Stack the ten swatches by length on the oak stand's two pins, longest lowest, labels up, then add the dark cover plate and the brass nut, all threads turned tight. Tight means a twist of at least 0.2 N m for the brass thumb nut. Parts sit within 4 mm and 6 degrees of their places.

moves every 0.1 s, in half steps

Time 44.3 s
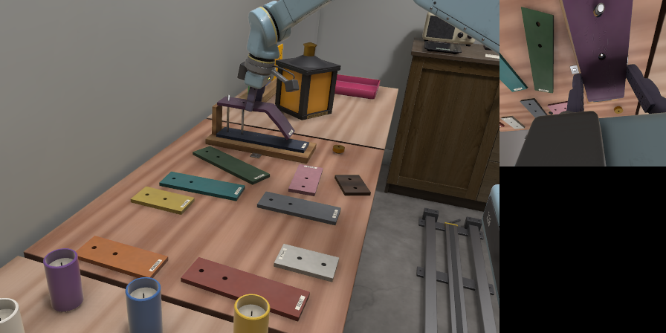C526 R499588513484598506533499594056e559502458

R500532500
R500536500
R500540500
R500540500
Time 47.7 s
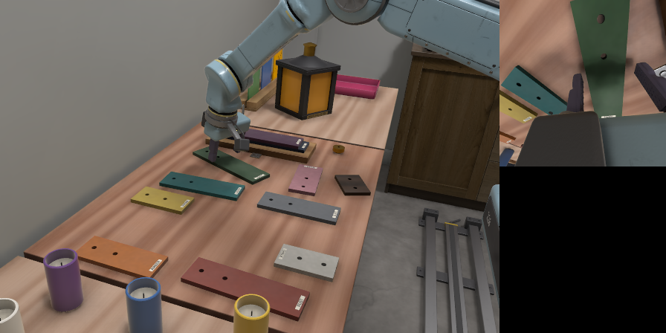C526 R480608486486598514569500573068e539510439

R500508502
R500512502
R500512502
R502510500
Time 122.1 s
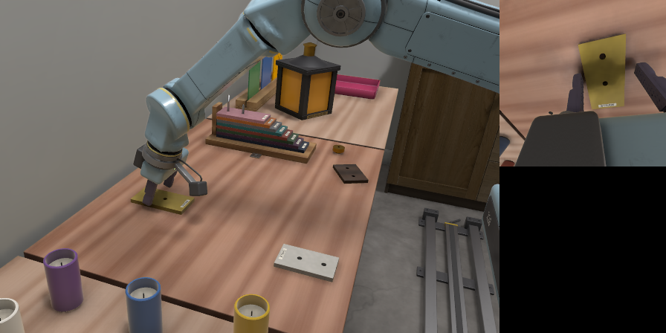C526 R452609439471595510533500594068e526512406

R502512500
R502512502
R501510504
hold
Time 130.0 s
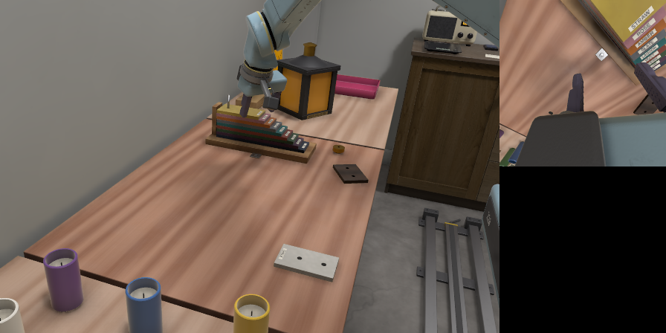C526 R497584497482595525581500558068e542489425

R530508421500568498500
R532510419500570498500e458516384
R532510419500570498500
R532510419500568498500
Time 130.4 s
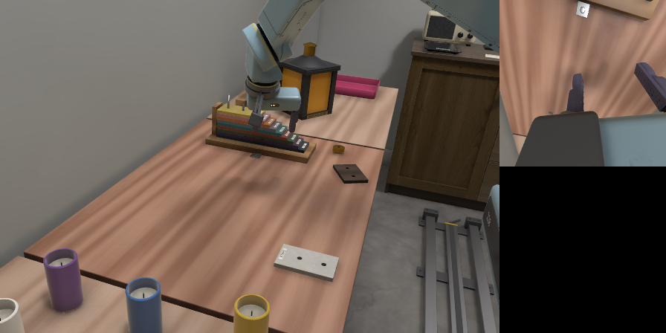C526 R503586479497595531599500511068e534491402

R532510419500568498500
R532510419502568498500
R531512417502570498500
R531510415500570500500
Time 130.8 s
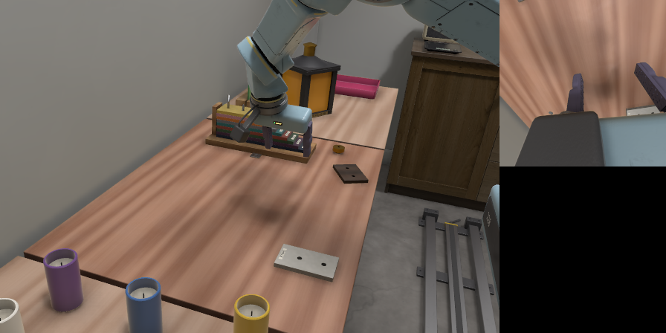C526 R511588459515595528589500454068e530497381

R531510417500568500500
R531512417500568498500
R531514415500568498500
R529514415500568500500
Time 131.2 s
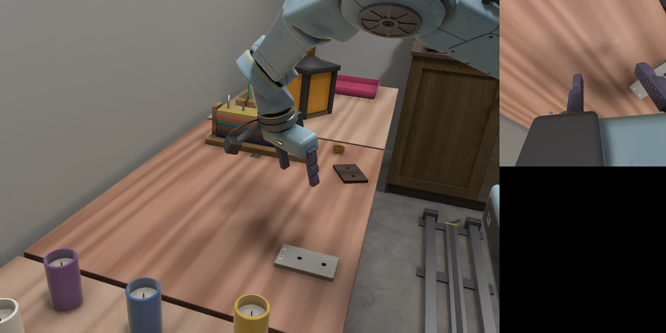C526 R518590441526595517554500416068e530503366

R529518415500568500500e505530440
R529522415500568498500
R529526415500568498500
R529534415500568500500
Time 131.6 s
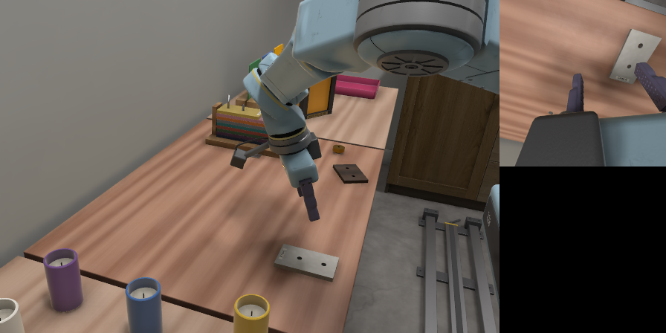C526 R524595422531595502506500400068e532509353

R528548418500566500500
R521554435500552500500
R511552461500532500500
R507538482498514500500
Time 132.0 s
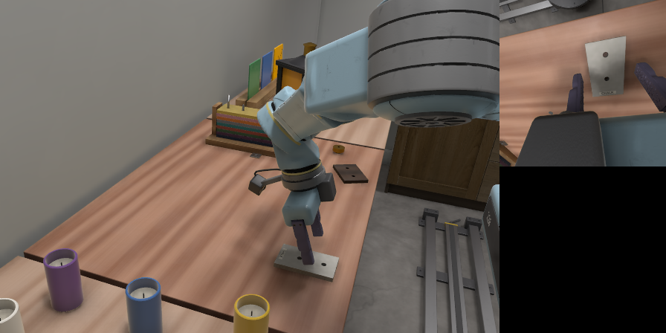C526 R528604409530595491470501405068e533518345

hold
R500502500
R500500500500500500500
hold
hold
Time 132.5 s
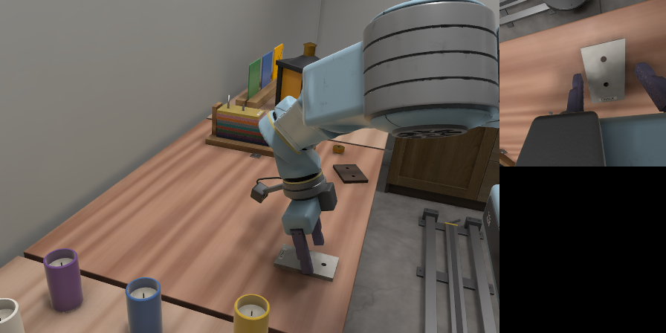C526 R529608408529595489466500406068e532520345

R498502500
R498506498
R497510496500498500500
R497512496
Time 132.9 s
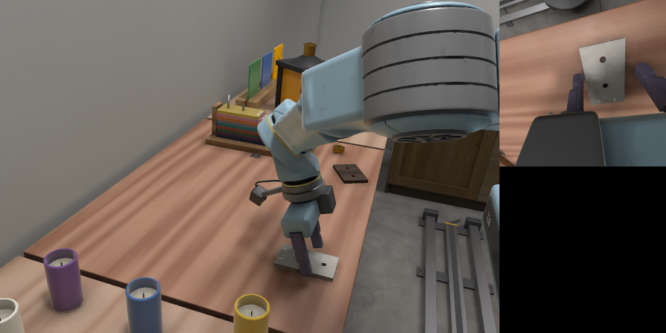C526 R528609407529595490467500406068e532521345

R500512498
R500510498
R499510496
R499508496
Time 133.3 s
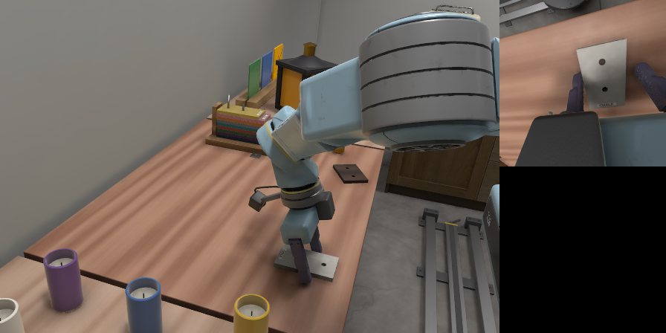C526 R528611407529595490467500406068e532522344

hold
hold
R500502500498500500485
hold
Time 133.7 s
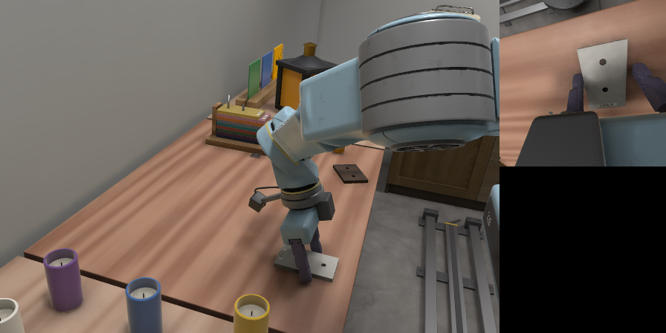C526 R528612407529595489467500406064e532523345

R500502500500500500500
hold
hold
R500502500500500500496
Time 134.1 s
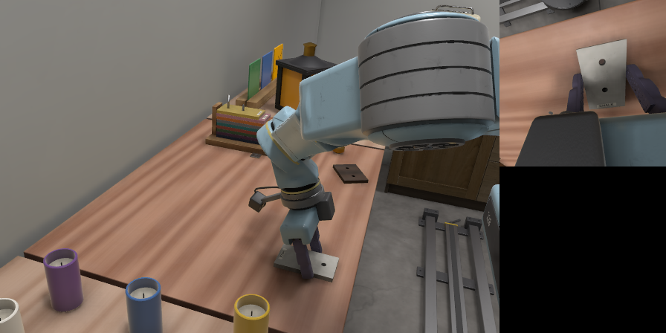C526 R528612407529595489467499406056e532522345

hold
hold
R500486500
R498464500
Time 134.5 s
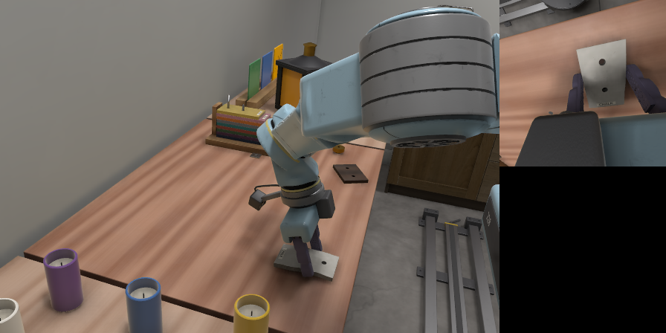C526 R528611407529595489467499406056e532522345

R498436500e515452491
R496416503500496500500
R493402505500490500500
R488398510500482500500
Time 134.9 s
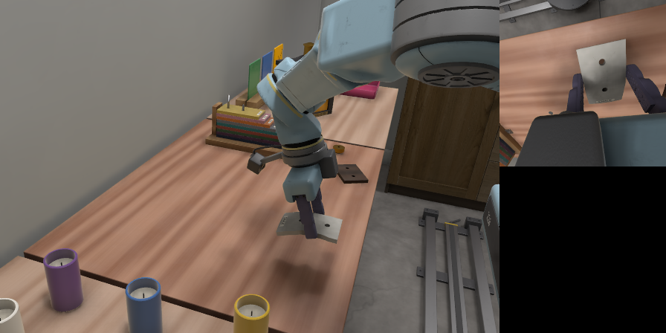C526 R527590407529595491472499404056e536508344

R477404518500464500500
R467420529500450498500
R458448534500440498500
R454476535500434500500
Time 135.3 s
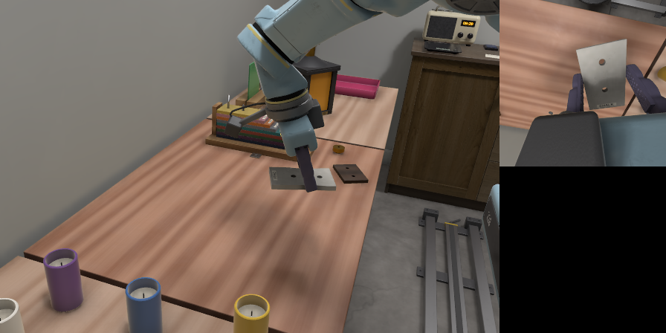C526 R520576414531595502511499401056e541494348

R454494535500434500500
R454500537500434500500
R454500537500434502500
R454500535500434502500
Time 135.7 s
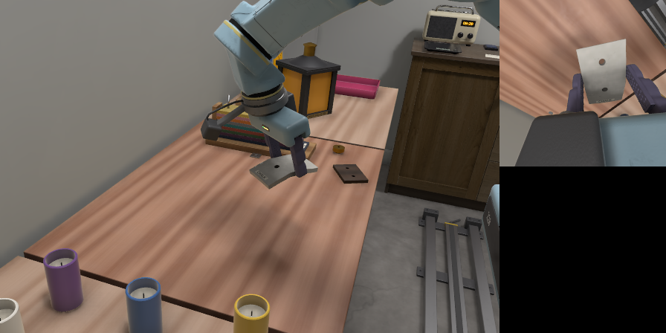C526 R510575422526595517558499418056e539492353

R453500533500434502500e494496521
R452500535500434500500e495494525
R453502533500436500500
R452500535500434500500
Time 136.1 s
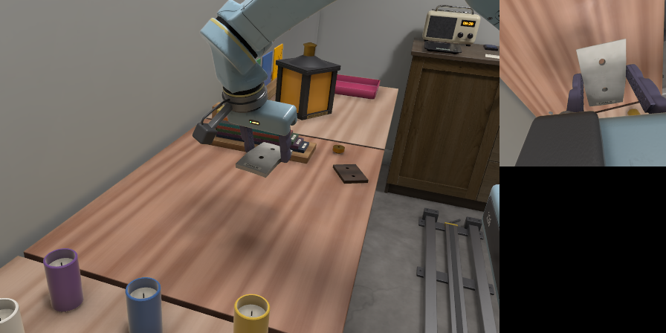C526 R499576429514595527590499457056e538490359

R451500533500434502500
R451500531500434502500
R451500531500434500500
R451498531498434500500
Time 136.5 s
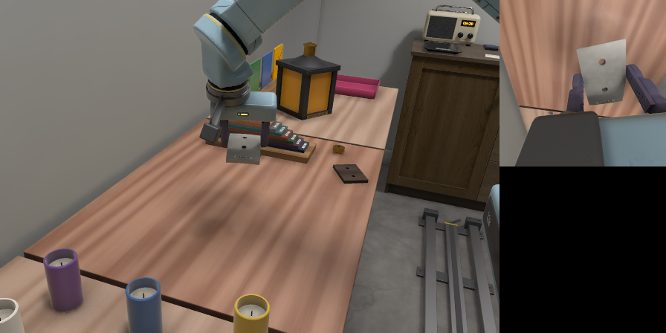C526 R488576436500595531600499505056e538486370

R451500531498434500500
R451500531500434502500
R452500529500434502500
R453498531500434502500
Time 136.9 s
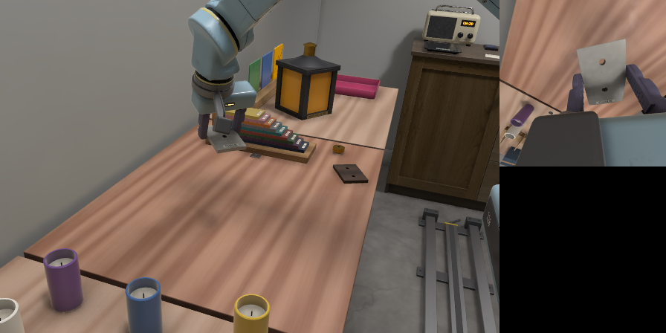C526 R479576442486595528588499548056e538482385

R453500531498434500500
R452500529498434500500
R456498526500438502500
R460500524500442502500
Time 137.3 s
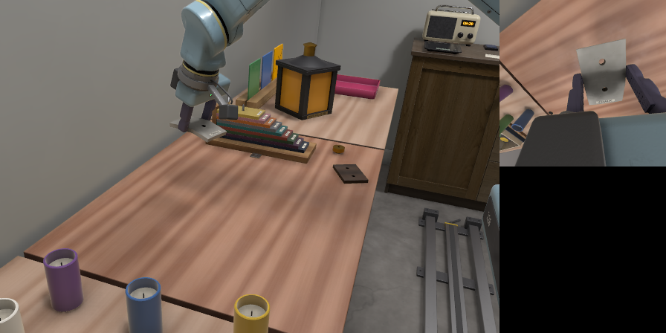C526 R469575449475595518555499583056e539483403

R469502520500456500500
R480502514500472500500
R491500504500484500500
hold
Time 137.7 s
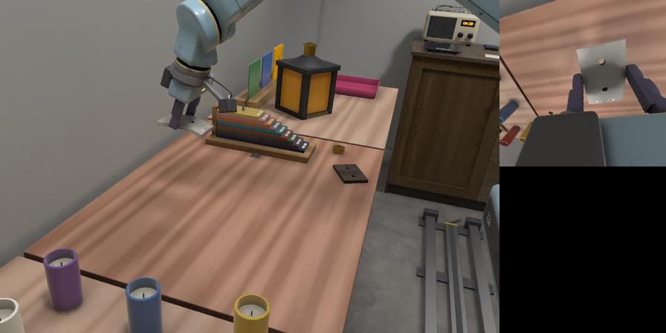C526 R464575452471595511533499594056e540486412

hold
hold
B500494500
B500483500
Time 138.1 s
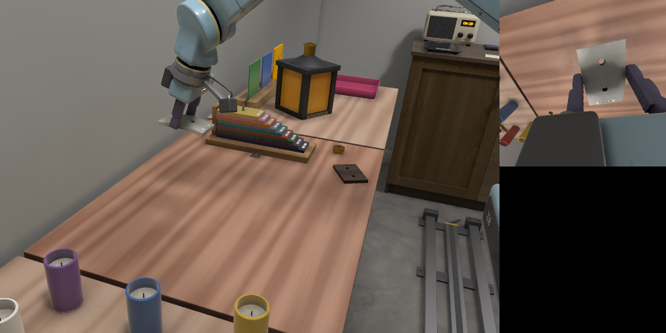C526 R464575453471595511533499594056e540486413

B500471500
B500460500
B500451500
B500443500
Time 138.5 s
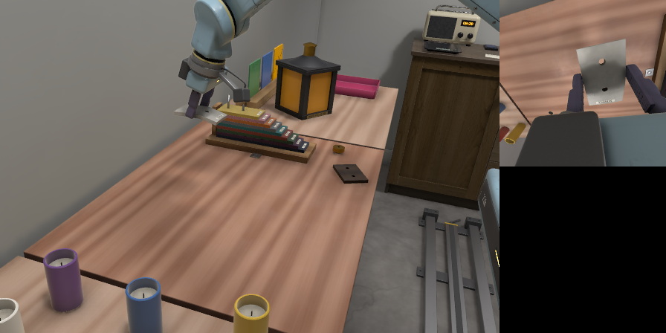C526 R471575470471595511533499594056e545486428

B500439500
B500437500
B500439499
B500440499
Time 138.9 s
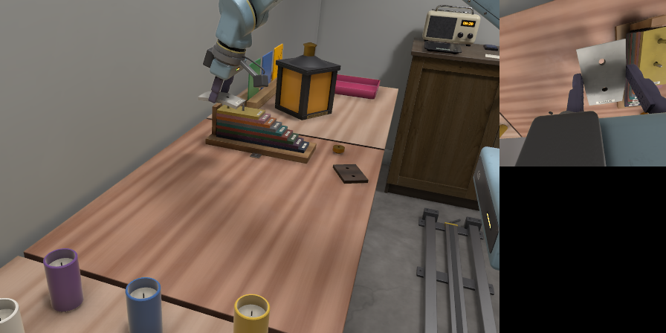C526 R479576493471595511533499594056e554486454

B500445500
B500453500
B500462500
B500473500
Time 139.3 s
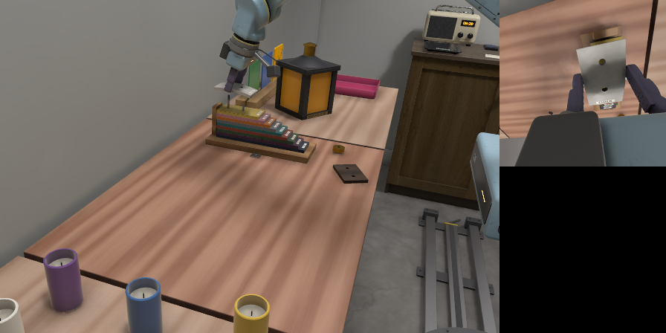C526 R486576514471595511533499594056e562486474

B500485500
hold
hold
R500508500 B500500500
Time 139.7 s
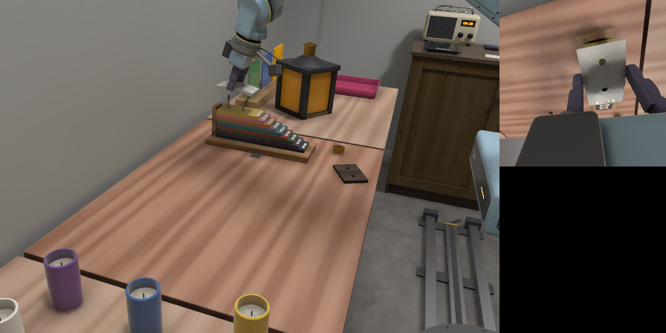C526 R487576517471595511533499594056e563486477

R500518502
R500522502
R500520500
R500512500
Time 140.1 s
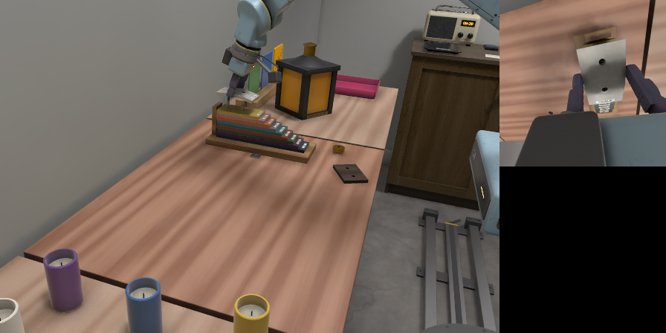C526 R487580517471595511533499594056e562488478

hold
R500500500
hold
hold
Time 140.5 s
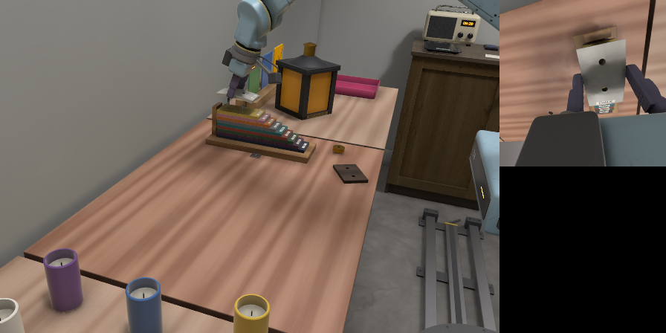C526 R487580517471595511533499594056e562488478

hold
hold
hold
R502502502500500502500
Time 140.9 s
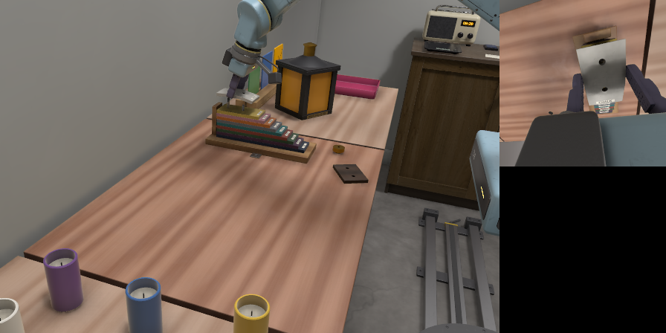C526 R487580517471595511533499594056e562488478

R502506502
R500510500500498502500
R500512498
R500512500
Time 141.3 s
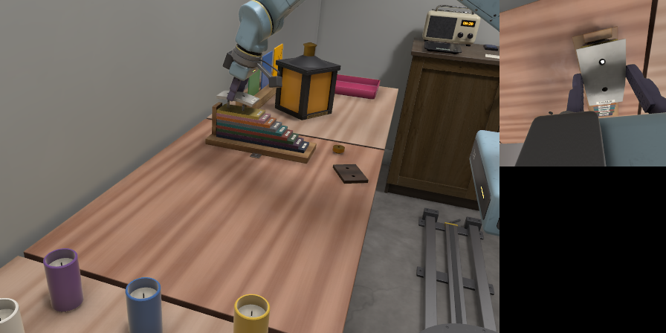C526 R487582518470595511532499595056e562488479

R500512500
R500510500
R502506500
hold
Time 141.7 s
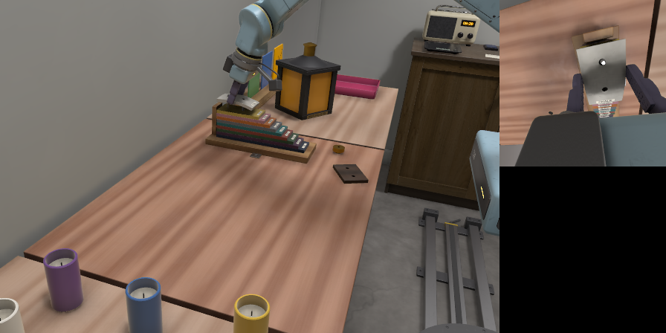C526 R488584517470595511532499595056e561489480

hold
R500508500
R500520500
R500526500
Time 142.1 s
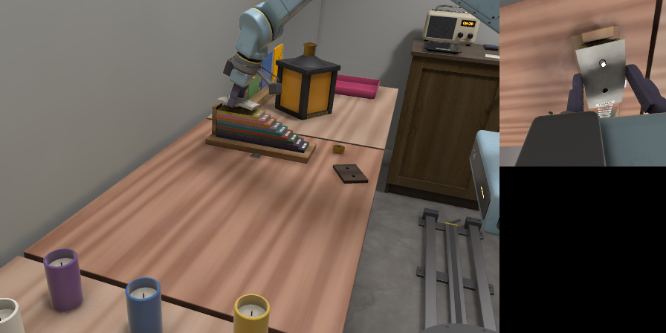C526 R488586518470595512532499595055e561490480

R500526498
R500514498
R500506500
hold
